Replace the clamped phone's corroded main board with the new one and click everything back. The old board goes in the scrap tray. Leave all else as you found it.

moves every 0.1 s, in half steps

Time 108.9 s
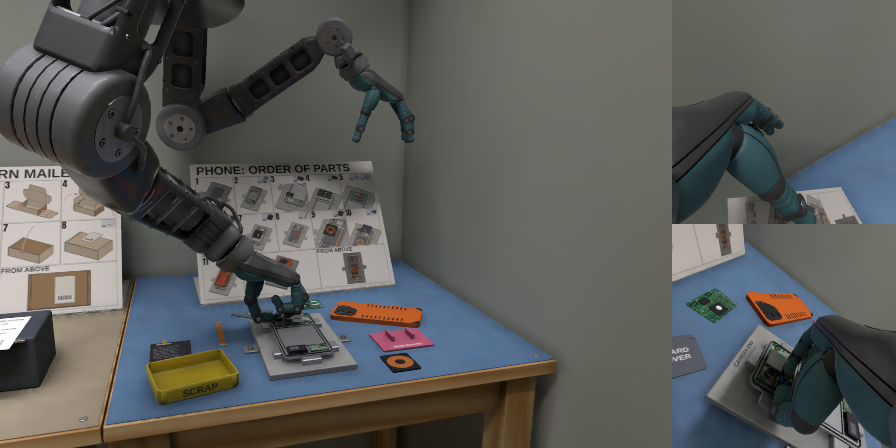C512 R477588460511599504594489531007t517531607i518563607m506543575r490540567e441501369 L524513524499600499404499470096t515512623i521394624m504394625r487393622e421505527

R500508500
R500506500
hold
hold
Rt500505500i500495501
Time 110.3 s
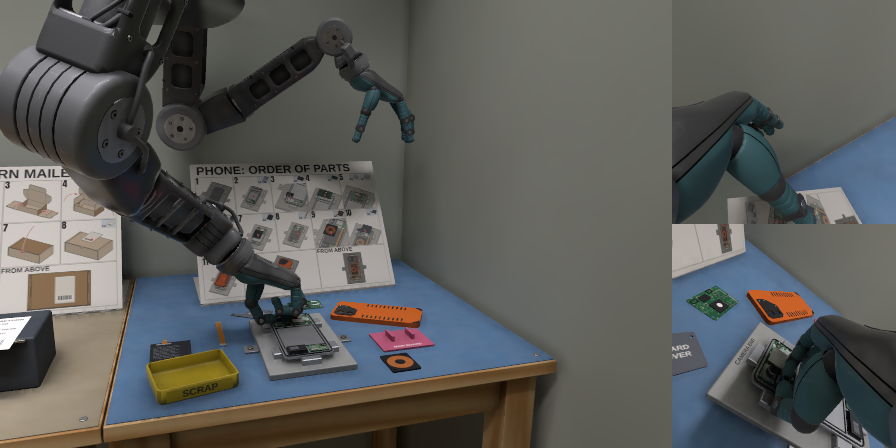C512 R477589460511599504594489531000t518535606i519557608m506543571r490540563e442502369 L524513524499600499404499470096t515512623i521394624m504394625r487393622e421505527

Rm500500497
R504498501m500500497r500500497
Rm500500497
R502496501
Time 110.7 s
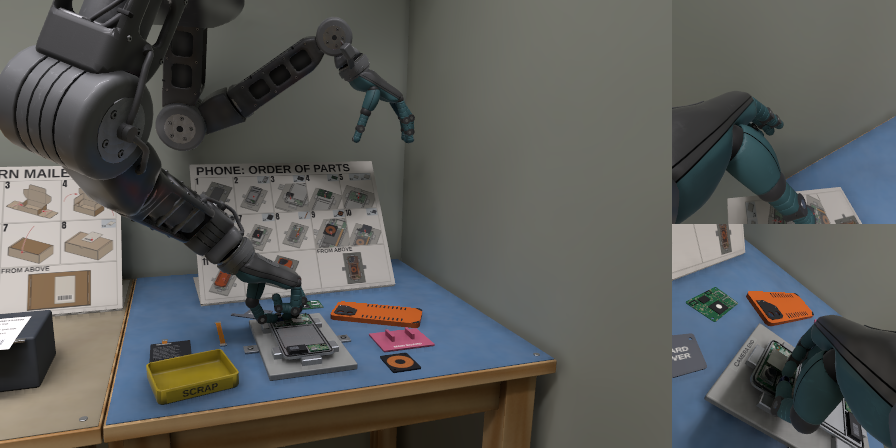C512 R477588460511599504594489531000t518535606i518557608m506544567r490541560e442502369 L523513524499600499404499470096t515512623i521394624m504394625r487393622e421505527

R500496500m500500497r500501497
R500496500
R502496501
R502496501m500501498r500501499
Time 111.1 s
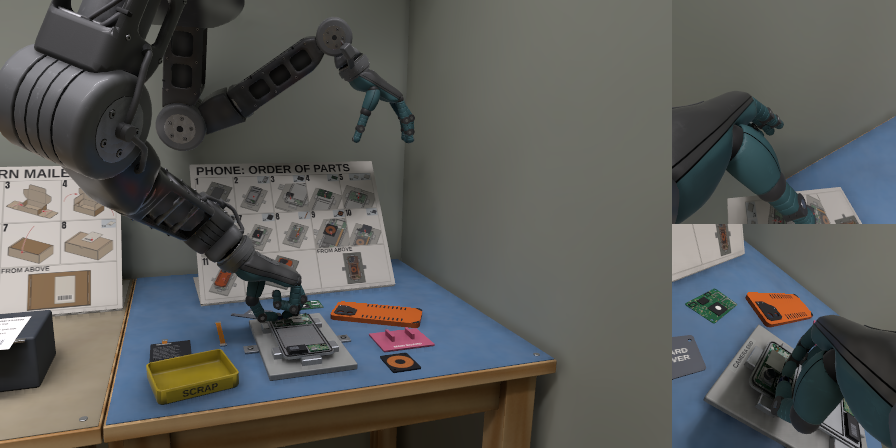C512 R478588461511599504594489531000t518535606i518557608m506544564r490541557e441502369 L523513524499600499404499470096t515512623i521394624m504394625r487393622e421505527

R500494500
R498492499
R498492499
R500494500
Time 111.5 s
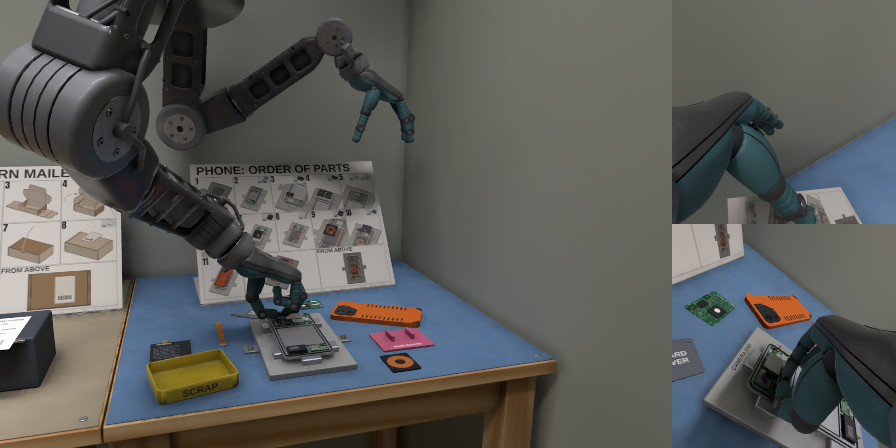C512 R477586460511599504594489531000t518535606i518557608m506545563r490542556e441501368 L523513524499600499404499470096t515512623i521394624m504394625r487393622e421505527

hold
hold
hold
R490492499500494500500t502516490i504484490m500501500r500501499
R477484501500488500500t501513492i503486492
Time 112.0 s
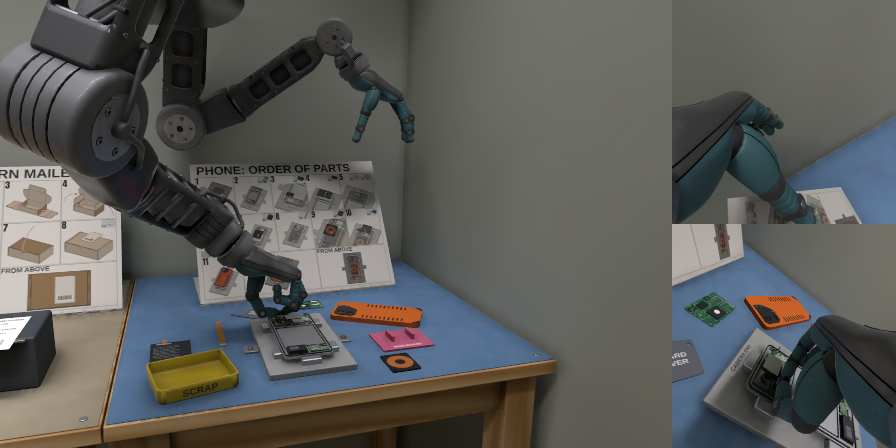C512 R477585461511599504594489532000t518535606i518557608m506545563r490543556e441501368 L524513524499600500404499470096t515512623i521394624m504394625r487393622e421505527

R448484500500478500500t501511493i503488493
R424490502500470500500t501510494i502489494e500492473
R406498500500466500500t501509494i502490494
R401500501500464500500t501508495i502491495
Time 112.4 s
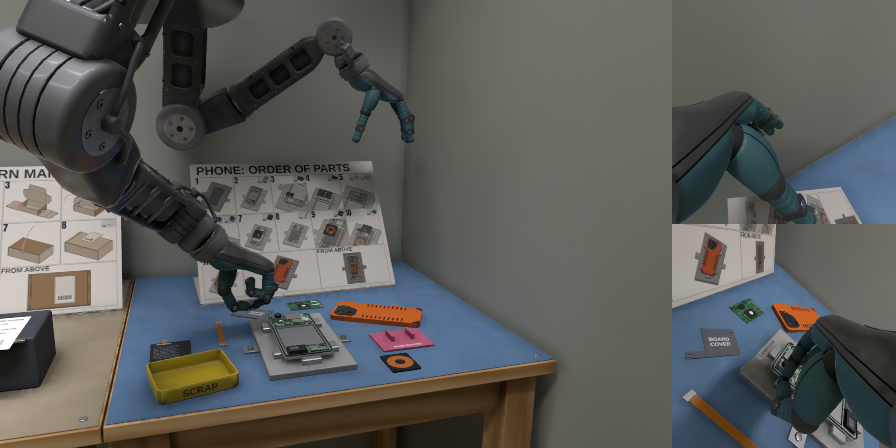C512 R463583461510599505586489550001t518535606i518557608m506545563r490543555e440499362 L523513524499600499404499470096t515512623i521394624m504394625r487393622e421505527

R397500501500464500500
R399500502500464500500t500507496i501492496
R405506502502464501500
R411516502502466501500i501493496
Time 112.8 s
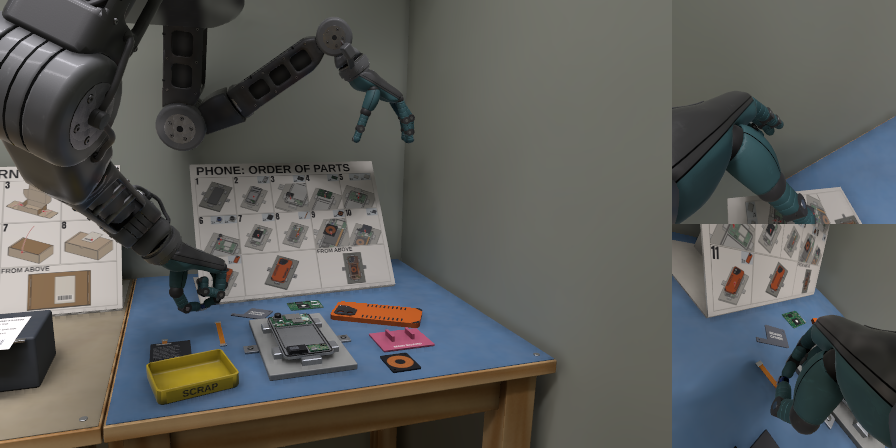C512 R442584461508599508571488570001t518535606i518556608m506545563r490543555e439497360 L523513524499600499404499470096t515512623i521394624m504394625r487393622e421505527

R430532501500478500500
R451544502
R476546503
R491538501
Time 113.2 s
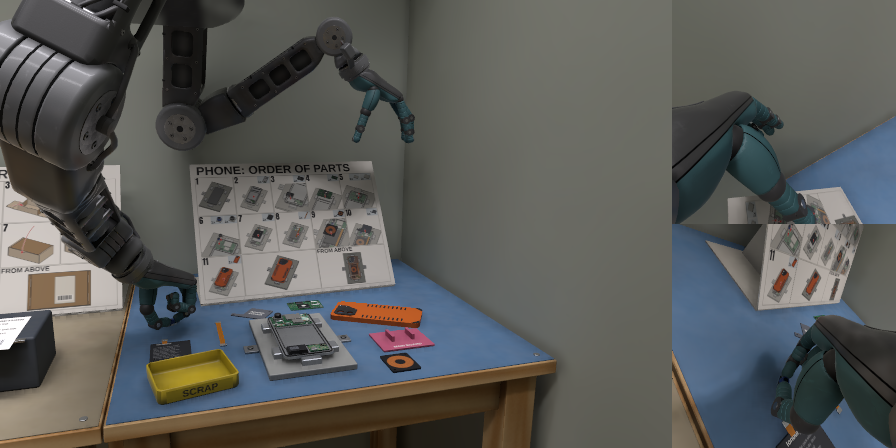C512 R431591461508599509563488576001t517535606i518556608m506545563r490543555e438499364 L523513524499600500404499470096t515512623i521394624m504394625r487393622e421505527

R500524500
R500510500
hold
hold
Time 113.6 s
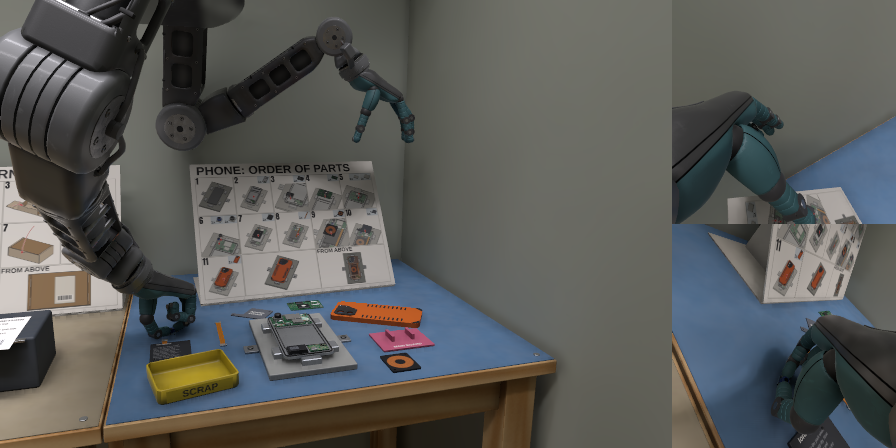C512 R431595462508599509563488576001t517535606i518556608m506545563r490543555e439500366 L524513524499600499404499470096t515512623i521394624m504394625r487393622e421505527

R501502498
Rt501505497i501495497
Rt500502499i500498499
R500502500t500499500i500501500
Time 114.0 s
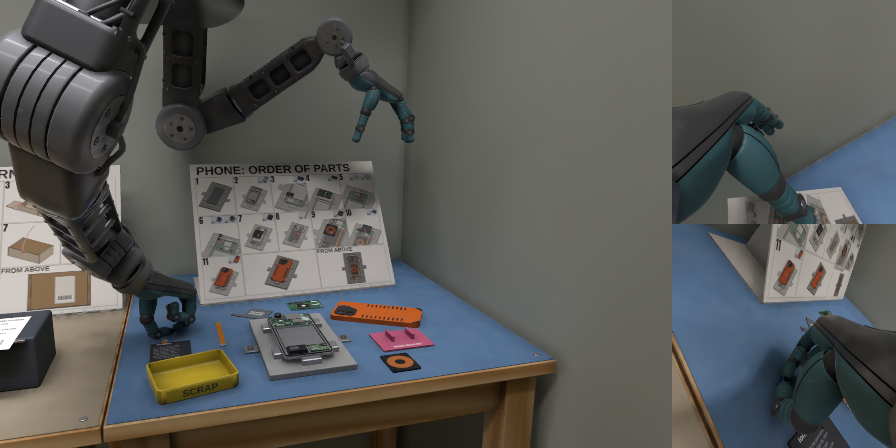C512 R431595461508599509564488576001t517535606i518557608m506545563r490543555e439500366 L524513524499600499404499470096t515512623i521394624m504394625r487393622e421505527

Rt500496501i500503500
Rt500494501i499505500
R500500500
hold
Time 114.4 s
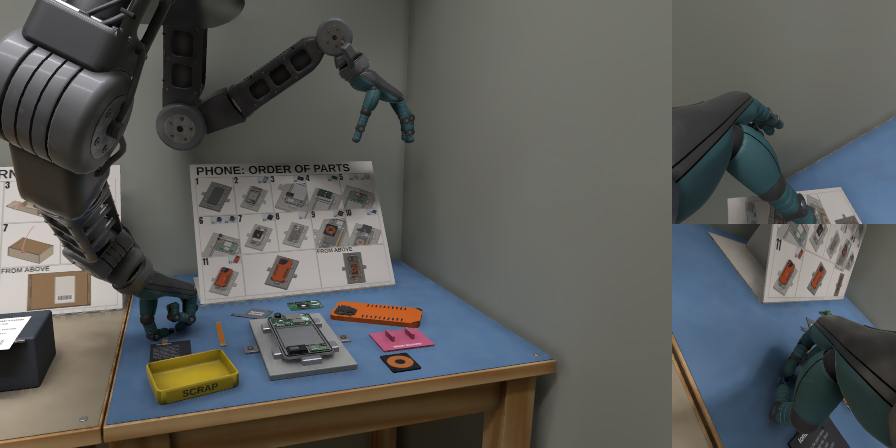C512 R431595462508599509564488576007t517531606i518561608m506545563r490543555e439500366 L524513524499600499404499470096t515512623i521394624m504394625r487393622e421505527

Rt500498500i500501500
R500498500t500498500
R500484500
R504468499500498500500t500500501i500502500m500499502r500499502
